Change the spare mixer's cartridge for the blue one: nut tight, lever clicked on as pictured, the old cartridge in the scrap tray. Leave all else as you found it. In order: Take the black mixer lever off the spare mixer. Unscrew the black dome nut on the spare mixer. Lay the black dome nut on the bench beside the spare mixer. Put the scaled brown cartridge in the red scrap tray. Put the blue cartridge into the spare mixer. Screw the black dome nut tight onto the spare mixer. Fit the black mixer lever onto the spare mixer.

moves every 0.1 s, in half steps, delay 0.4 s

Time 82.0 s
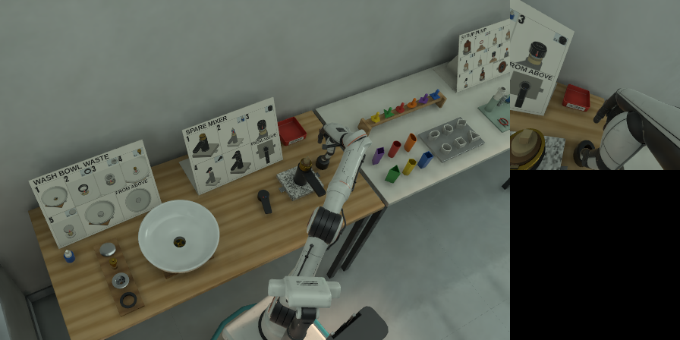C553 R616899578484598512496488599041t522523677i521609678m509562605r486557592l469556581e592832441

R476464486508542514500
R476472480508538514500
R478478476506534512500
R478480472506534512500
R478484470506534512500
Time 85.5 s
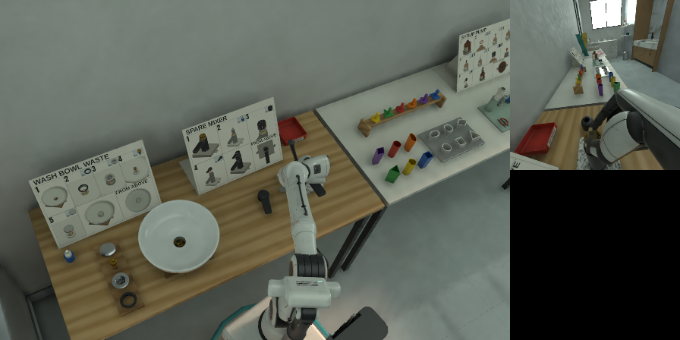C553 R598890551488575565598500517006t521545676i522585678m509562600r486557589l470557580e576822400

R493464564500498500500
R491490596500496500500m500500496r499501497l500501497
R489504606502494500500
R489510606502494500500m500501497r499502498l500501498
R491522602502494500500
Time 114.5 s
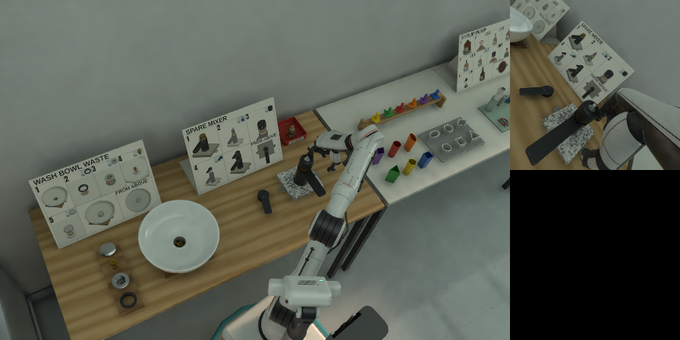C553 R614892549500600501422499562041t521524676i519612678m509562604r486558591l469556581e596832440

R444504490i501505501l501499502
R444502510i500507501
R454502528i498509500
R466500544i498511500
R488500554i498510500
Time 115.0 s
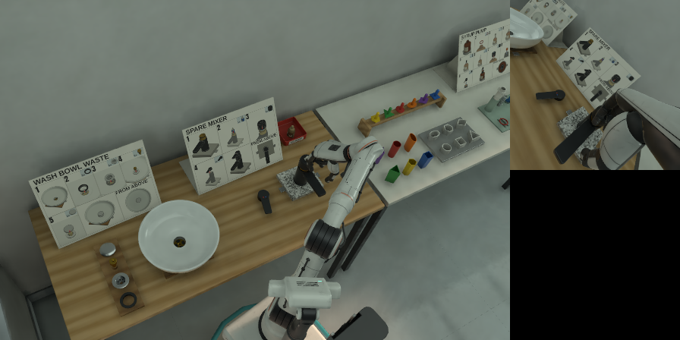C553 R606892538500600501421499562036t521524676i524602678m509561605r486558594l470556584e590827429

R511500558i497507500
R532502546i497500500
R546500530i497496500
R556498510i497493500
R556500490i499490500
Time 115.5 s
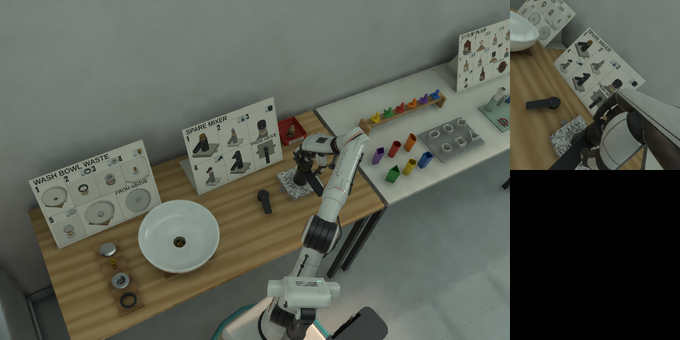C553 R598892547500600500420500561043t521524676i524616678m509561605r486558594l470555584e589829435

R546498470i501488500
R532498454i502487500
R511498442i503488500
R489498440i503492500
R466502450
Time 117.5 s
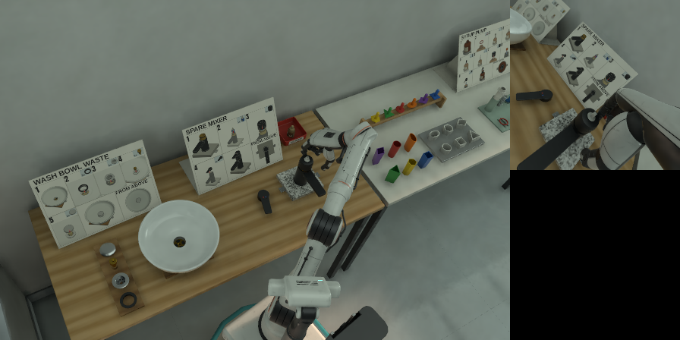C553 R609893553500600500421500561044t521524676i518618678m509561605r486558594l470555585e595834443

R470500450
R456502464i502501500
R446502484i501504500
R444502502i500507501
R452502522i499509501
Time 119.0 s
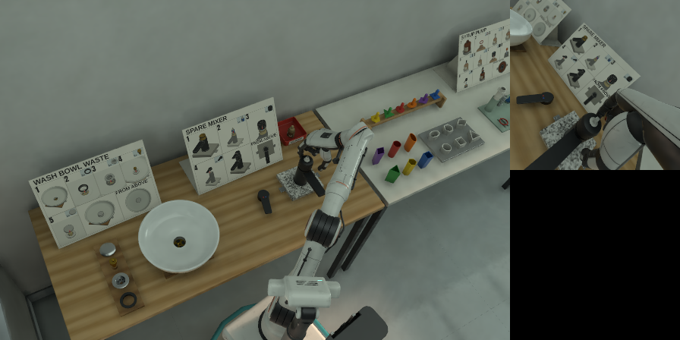C553 R606893553500600500421500561045t521524676i520619678m509561605r486558594l470555585e594834443

R497496440i503492500
R474498448
R456500460
R432502471i501503500
R418502487i500505501
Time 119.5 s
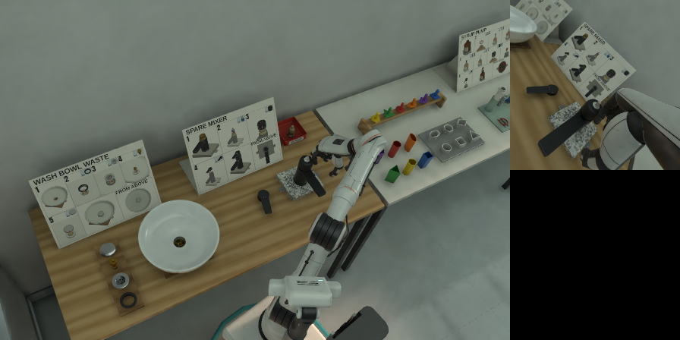C553 R614893543500600501422499562037t521524676i521604677m509561605r486558594l470555585e594830435

R428500529i500506501
R451496570i499504500
R485500578
R511502560
R516498532
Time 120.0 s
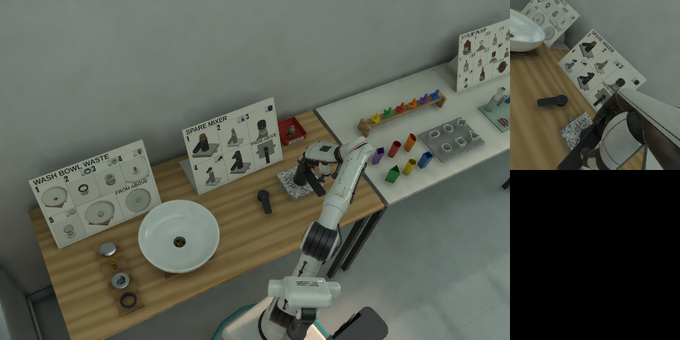C553 R597893539500600501421500561038t521524676i522607678m509561605r486558594l470555585e587826428

R508498510
hold
hold
R498496498502476500500
R498498498500452500500
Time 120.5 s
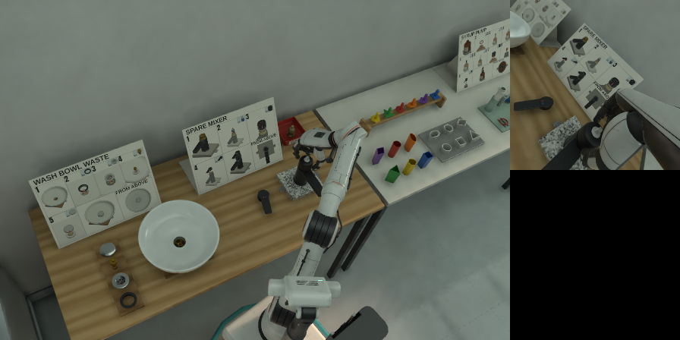C553 R597893553500600499421500561040t521524676i521609678m509561605r486558594l470555585e591832441

R500500500498442500500
R500500500498446500500
R500500498498468500500
hold
R498498498498498502500
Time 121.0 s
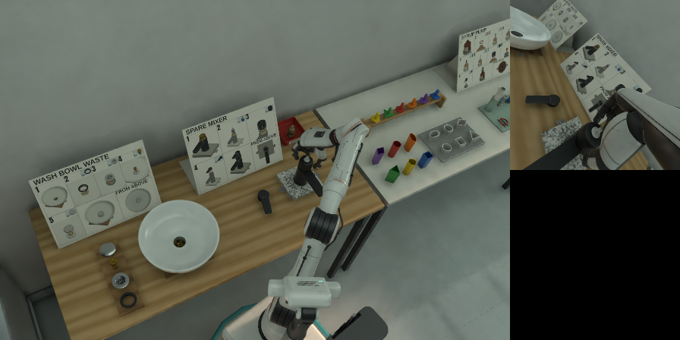C553 R597893553500600501407500536040t521524676i521609678m509561605r486558594l470555585e594837449

hold
hold
R500500498t500503500i500498500
Rt500509500i500492500
Rt500512500i500488500
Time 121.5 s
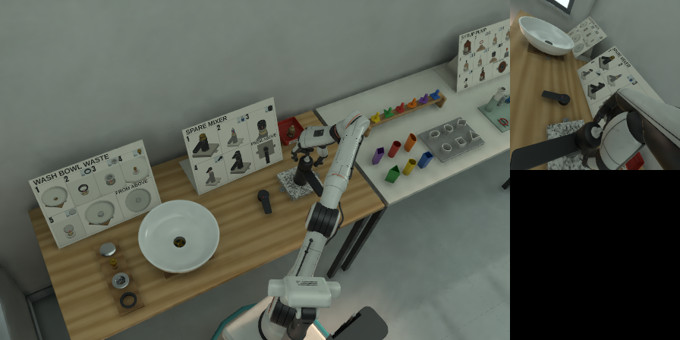C553 R597893553499600500402499522040t521524676i521609678m509561605r486558594l470555585e596841455

Rt500502500i500498500
Rt501512498i502489498m500500497r500500497l500501498
R498500496500504498500t502526494i503476494m500499495r500500496l501500496
R498498496500524500500t503535491i504468491r500500496l501501496
R498498498500546500500m500500495r500500496l501501496
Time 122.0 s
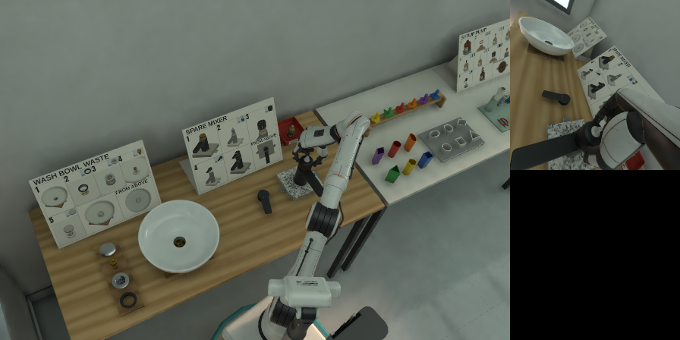C553 R597893553499600500403499522032t521529677i521603678m509561605r486558594l470555585e596842455

R498498498502558500500t504537490i504466490m500500495r500500496l501501496
R498498496502560500500m500500496r500501496
R498498496502560500500m500500496r500501496l500501497
R498496498504560498500m500500496r500501496l500501497
R498496498504560498500
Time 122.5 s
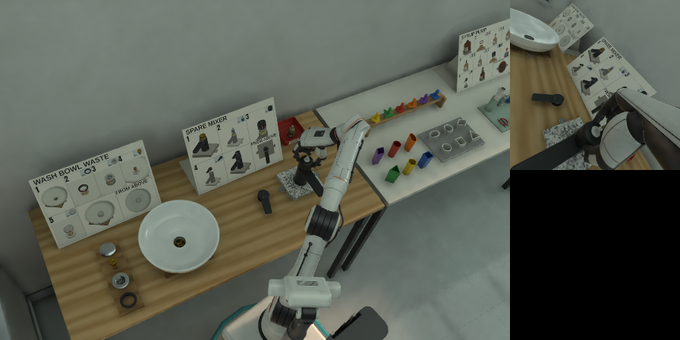C553 R597893553500600499413500549029t520531676i522601678m509561597r486557588l470557578e593835446

R498496498504560498500t505537489m500501497r499501496l500501497
R498496498502560498500
R498496498502558498500
R496496498502558498500m500502498r500502499
R496496498502558498500
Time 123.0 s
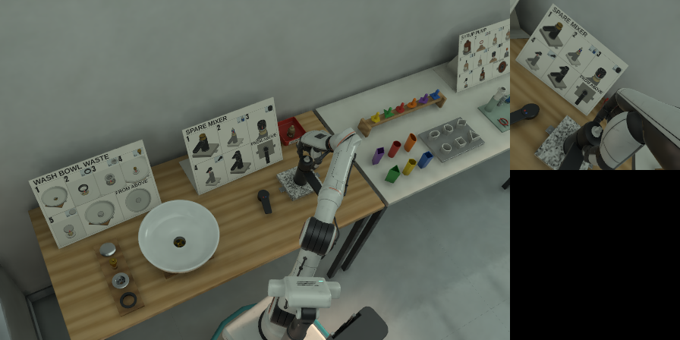C553 R597893553500600499453501588029t520531676i521602677m509561592r486559582l470558574e585826429

R496496498502554498500
R496496500502554498500
R496496500502554496500
R496496500500556496500
R496496500500556498500
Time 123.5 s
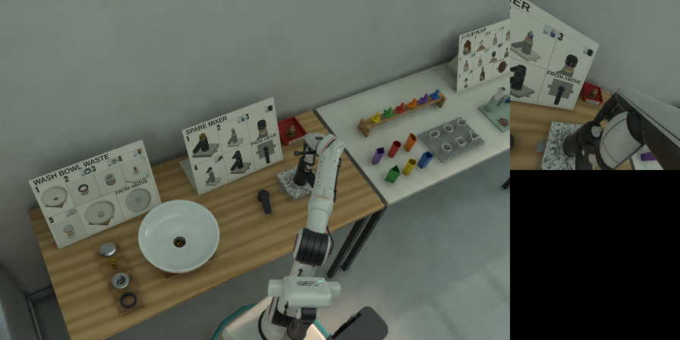C553 R597894553499600499505501600030t521531676i520602678m509564589r486560580l469559572e580823419

R496494500500558498500
R496494502500558498500
R496496502500558498500
R496494502498558498500
R498494502498558498500
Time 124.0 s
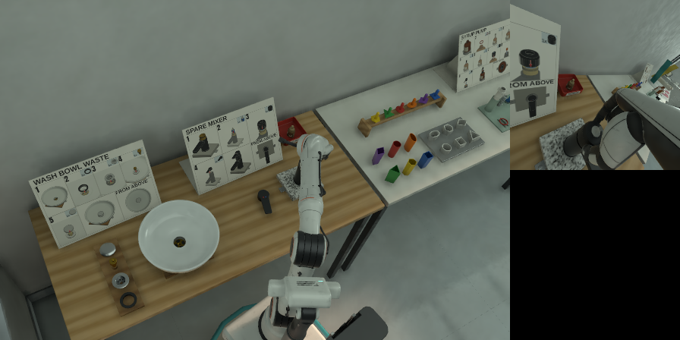C553 R597894553499600500556500583030t521532676i520602678m509564589r486560580l469559572e577823419

R498496502498560498500
R498494502500560498500
R498494500498560500500
R498494500498560500500
R498496500498560500500
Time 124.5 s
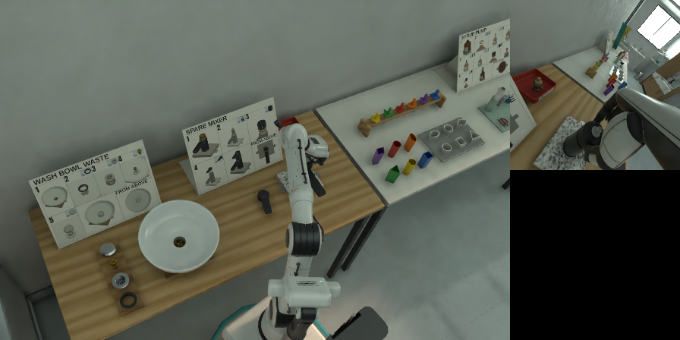C553 R597894553500600500591500541030t520532676i521602678m509564589r486560580l469559572e575827431

R498496500498560500500
R498496498498546500500
Rt512535491l500501500
R500496496500498500500
Rt517535491
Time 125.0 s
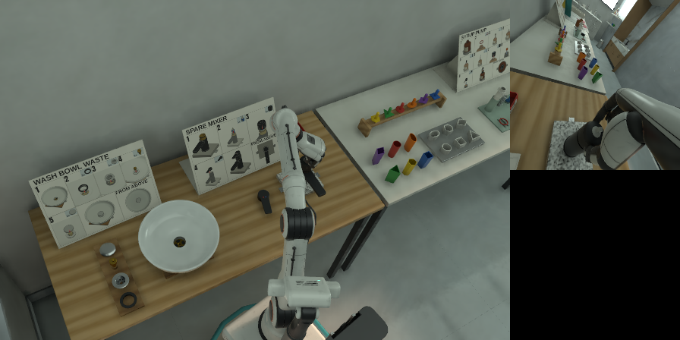C553 R597894553500600501599500487029t515532676i522603678m509564589r486560580l469559572e572835449

hold
hold
Rt517536490
Rt515533492i502469492
R500498498t507515497i500486497
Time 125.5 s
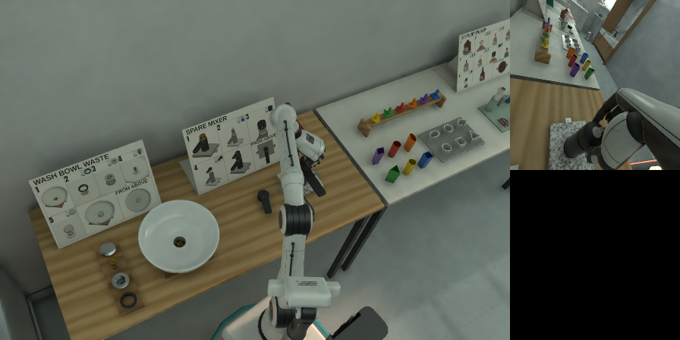C553 R597894553501600501599500484029t514532676i523602678m509564589r486561580l469560572e572836451

Rt499500500i500501500
R502498498500506500500t500499500
Rt501499500i500501500
Rt501499500i500501500
Rt501497500i500504500
R500482498t505489500i500510500m500498507r500499502l501497504
R498460496t507484500i499514500m500499508r500497509l500498504
R496440492502498500500t506486501i499513500m500500508r500497509l501497507
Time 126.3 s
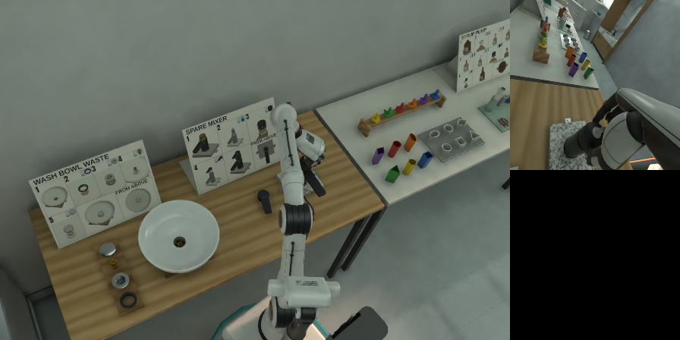C553 R597894553501600501598500482034t513529676i523605678m509564589r486561580l469560572e572837451

R490430486504496500500i499507500m500500509r500499503l501499504
R480444468508492502500t501498500i499501500m500499508r500500503
R470474450514488502500i500499500r500500503l500500502
R465492440518484502500
R457500436520482502500r500500503l500500502
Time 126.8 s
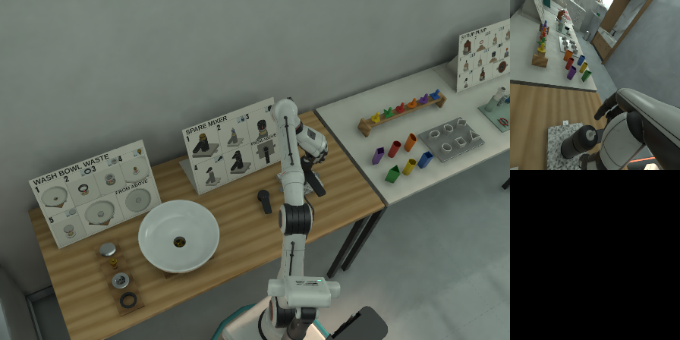C553 R597884553501600502598500482058t520512677i522621678m509563598r486557588l469556579e572836451

R453508434522480504500t501500500r500500503l501500502
R451522442522478504500l501500502
R448536452524478504500l501500502
R446556466524478504500m500500501l500499502
R448570480524478504500
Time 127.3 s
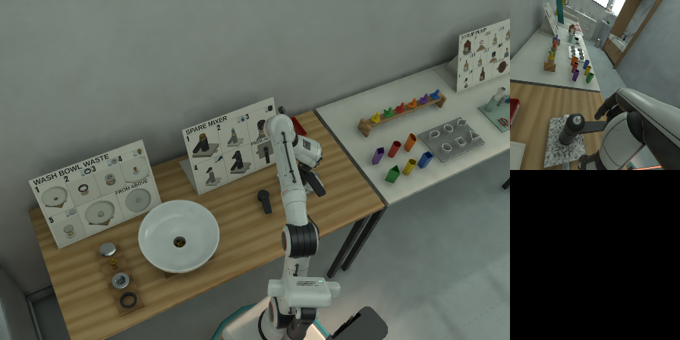C553 R586880538496598519600504499058t521512676i522621678m509562605r486557593l469556582e573823420

R448578488524476504500
R448580492526476504500
R452576492524478504500
R454572492522480504500
R460562494520482504500
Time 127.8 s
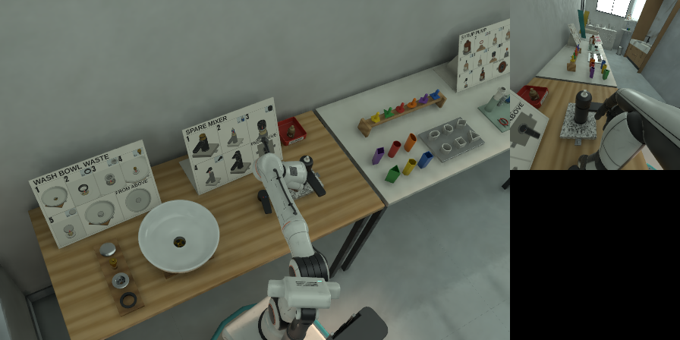C553 R571896531487591539598505522058t522512676i522621678m509561606r486557594l469555585e578822396

R466556496518484504500
R478534498510490502500
R492514498504496502500
hold
hold
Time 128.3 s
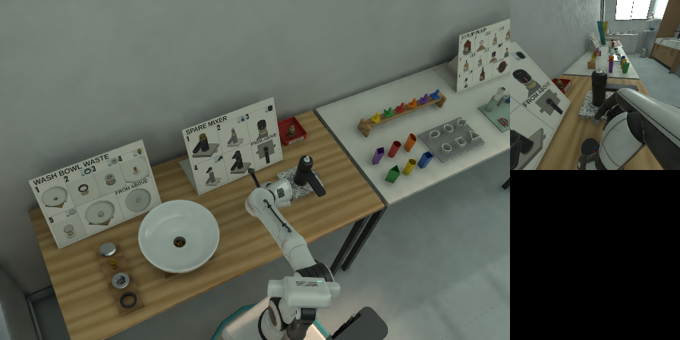C553 R558914529475581554592502540058t522512676i522621678m509561606r486557594l469555585e580822391

hold
hold
hold
R502500502
hold
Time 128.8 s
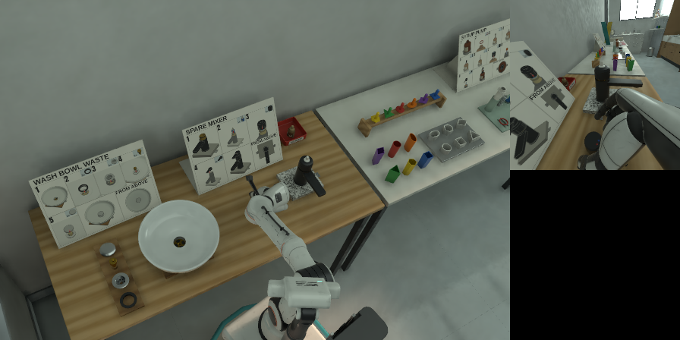C553 R557916529474579555591502541058t522512676i522621678m509561606r486557594l469555585e581822391

hold
R502520502500498498500t500502500
R504540502t500507500i500494500
R504544502500498498500t500513500i500489500
R504536500t500512500i500489500
R502528498t500510500i500488500
R500520498t500509500i500488500
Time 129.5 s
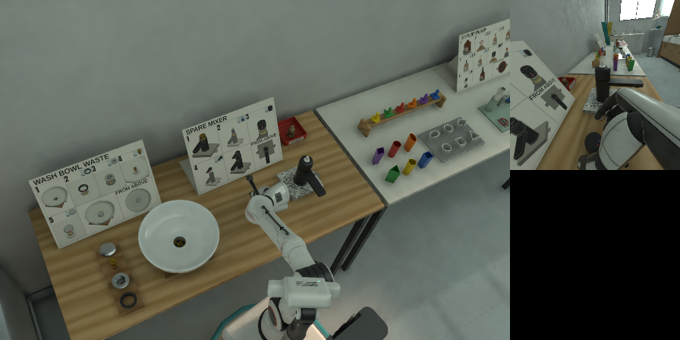C553 R558919530474580554591501542057t522513676i522621678m509561606r486557594l469555585e579822394

R500512500t500509500i500487500
Rt500509500i500494500
Rt500502500i500495499m500500499
Rt501514497i502484496m500500496r500500497l501501497
Rt502525493i504472492m500499495r500500496l501501496
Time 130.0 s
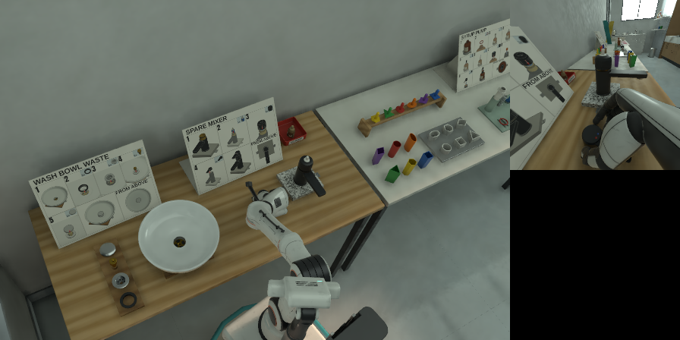C553 R558928530474580554590500543029t522530677i522601678m509561606r486557594l469555585e578822398

R500496498t502529492i504470491m500500495r500500496
R500476498t502531492i504468490m500500495r500500496l501501496
R502454500m500500495r500500496
R512432506500498500500m500500496r500500496l501501497
R524420514500494500500m500500496r500501496l500501497
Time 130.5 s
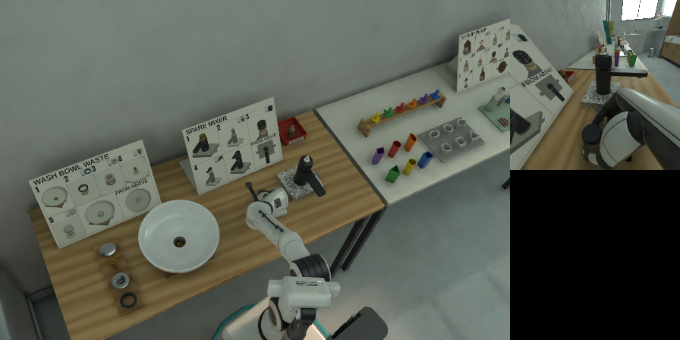C553 R558928530474580554590500543024t522533676i522597678m509561601r486557591l470556581e578822398

R534412518500490500500t503531491m500500496r499501496l500501497
R542406520500490500500m500501496r499501496l500501497
R544404522500490500500
R544406524500488498500m500502498r500502497l500501498
R546406522502488498500
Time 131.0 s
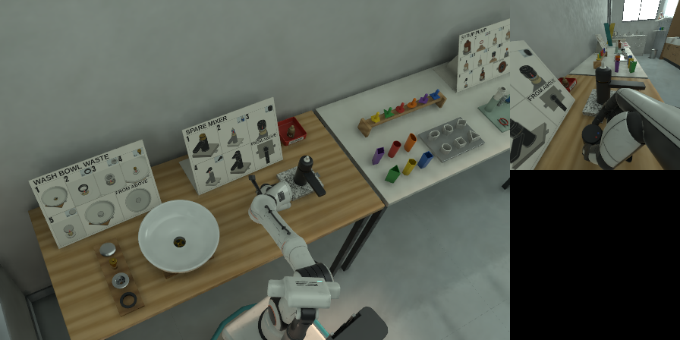C553 R561912532472580553589500545024t521533676i522597678m509561594r486558584l470558576e580823388

R548408522502490500500
R558420531502488500500m500501499r499502499
R570436537500488498500
R578462541500488498500
R580482541502490498500
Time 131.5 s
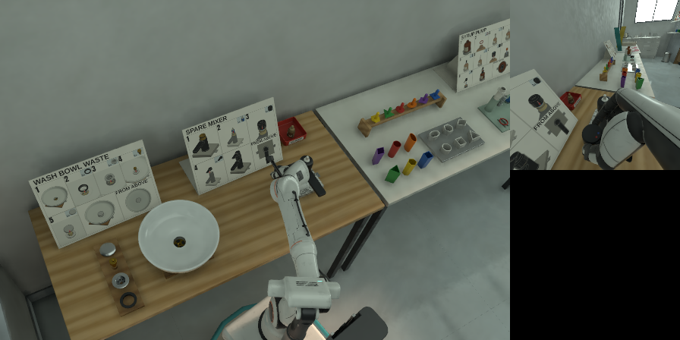C553 R573886538466580550584501555025t521533676i522597678m509564590r486560580l469559573e577824383

R570502537502492500500
R556510528502494500500
R534522516
R516528504
R504520500
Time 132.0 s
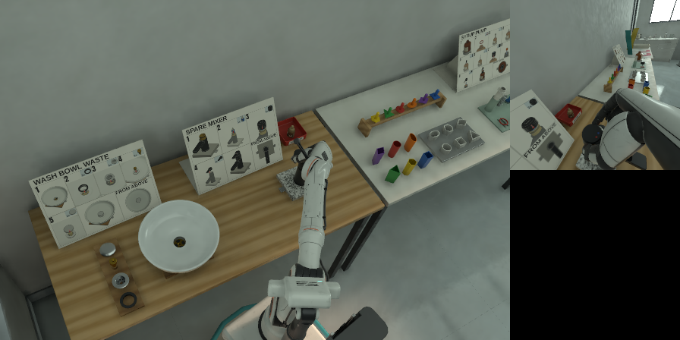C553 R592875549461580546577501564026t521533676i522597678m509565589r485561580l469559573e574822395

hold
hold
hold
hold
hold
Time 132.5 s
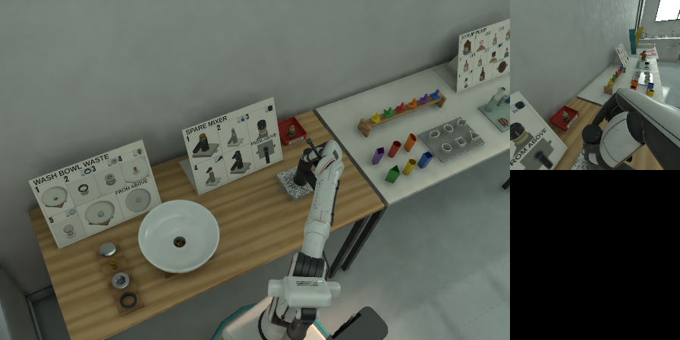C553 R599879552460580545575500566026t521533676i522597678m509565589r485561580l469559573e575822399

R498498496
hold
R498498498
R498500500500498500500
hold
R500498500498500500500
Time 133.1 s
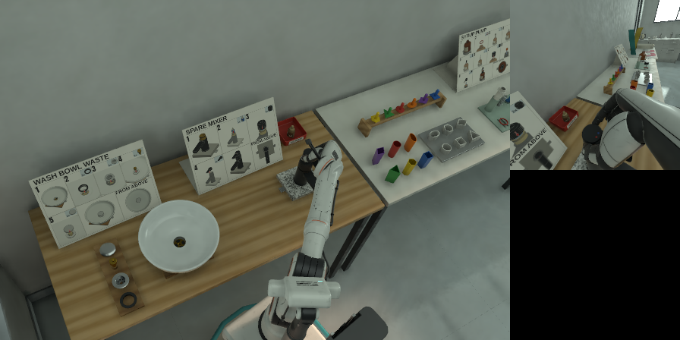C553 R598879552460580546576500566026t521533676i522597678m509565589r485561580l469559573e575822399

R500498500496500498500
R498502502496500494500
R498506502
R498508500
R500508498
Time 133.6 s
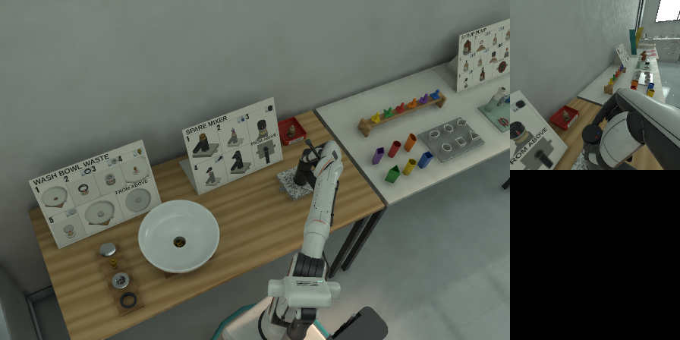C553 R598880552460580544575501566026t521533676i522597678m509565589r485561580l469559573e575822399

R500506498
R500508500
R500508500
R500508498
R500508498
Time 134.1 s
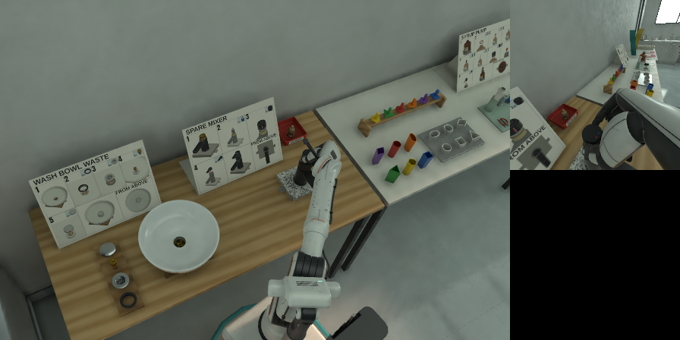C553 R598882552462582543575500566026t521533676i522597678m509565589r485561580l469559573e575822400

R500508498
R498510498
R498510500
R500498500500500500500
hold
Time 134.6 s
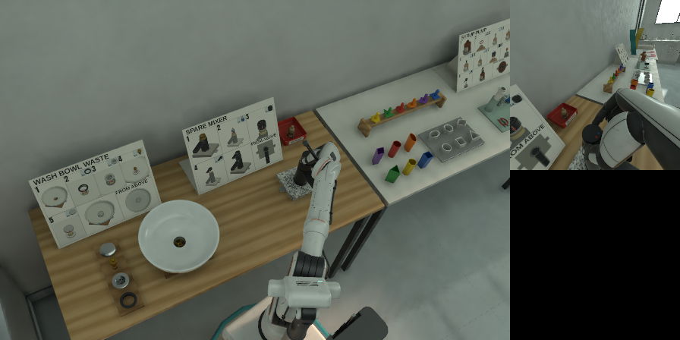C553 R598884552462582544575499566026t521533676i522597678m509565589r485561580l469559573e575822400

R498500500
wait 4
R498496500498500500500
R498494500
hold
R498494498t505531492
hold
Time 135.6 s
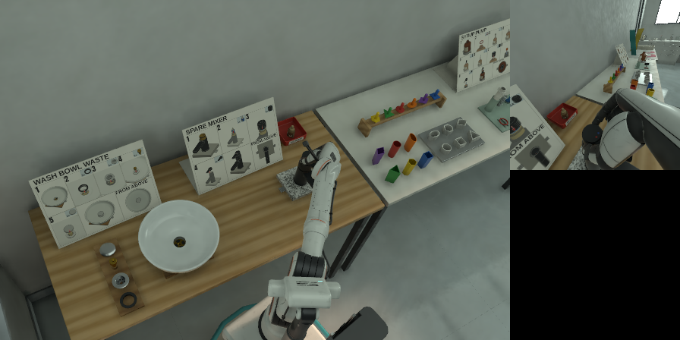C553 R598884552462582544575499566026t521533676i522597678m509565589r485561580l469559573e575822400

hold
R500496500t503523494i503476493
R500498500t501508499i501492499
Rt500499500i500501500
R498500498i500501500
Rt500499500i500502500
R500496498t500498500i500502500
R500480500t501495500i501505500m500499502r500499502l500499502
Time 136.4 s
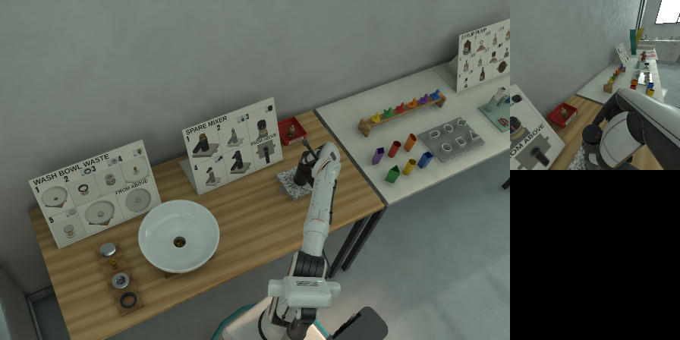C553 R598884552462582543575500566028t520532677i521598678m509565589r485561580l469559573e575822400

R502460498t501490500i501511500m500499508r500500505l500500504
R508446490t500487500i500514500m500499508r500498505l501497507
R518440478t500490500i500511500m499500509r501495506l501499505
R532446460m499499507r500497506l501498507
R542458446m500499507r500498505l501498504
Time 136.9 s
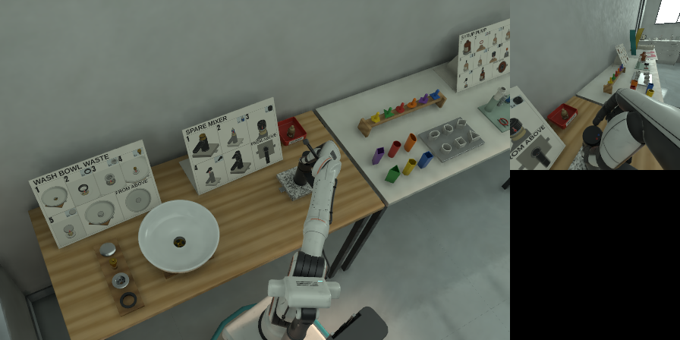C553 R598879552462582543575500566037t521526677i522606678m509563592r485560582l468559575e575822400

R549466442l501499504
R544470446r500500503
R536476456r500501502
R530482464r500501502
R518490480
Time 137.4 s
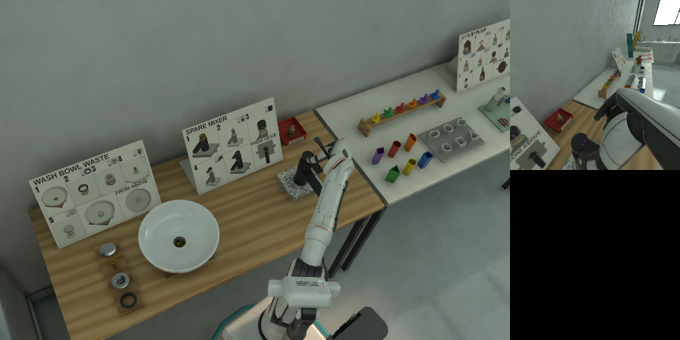C553 R606867543462582544575500566052t521516677i522617678m509562604r486556591l470555583e573822394

hold
R500500500
hold
hold
hold
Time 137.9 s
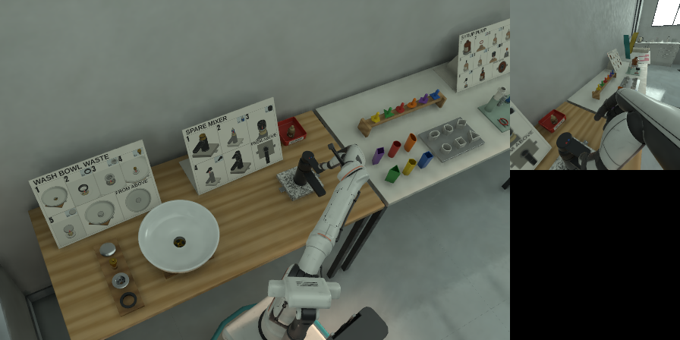C553 R614862534462582544575500566052t521516677i522617678m509562605r486557594l470556585e569823390

R498500500
hold
hold
hold
hold
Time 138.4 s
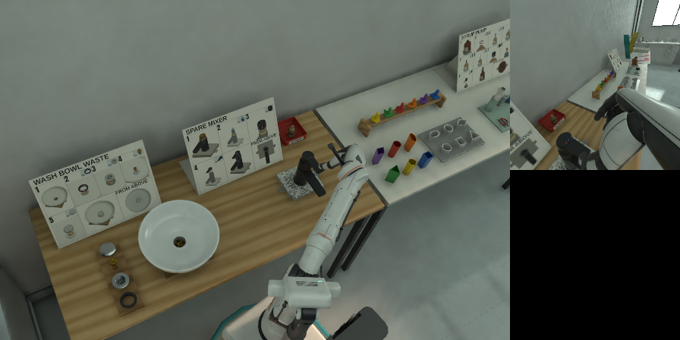C553 R614862534462582543575500566052t521516677i522617678m509562605r486557594l470556585e570823390

hold
hold
hold
hold
hold
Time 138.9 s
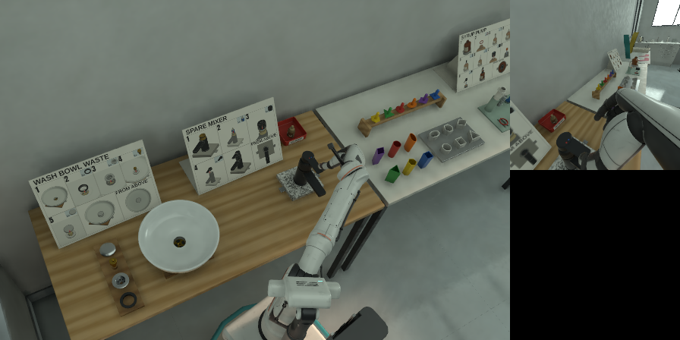C553 R614863534462582543575500566052t521516677i522617678m509562605r486557594l470556585e570823390

done
